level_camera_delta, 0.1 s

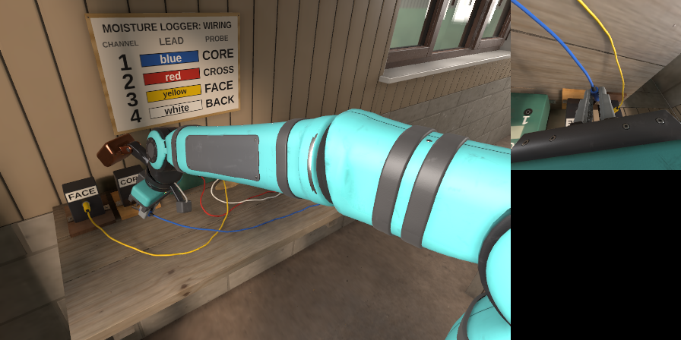R -253 448 551, -45 87 22, -44 0 -90, 13. Camera 540, 1 51 86, 100 -2 0

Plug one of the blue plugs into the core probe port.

R485505529500524500488
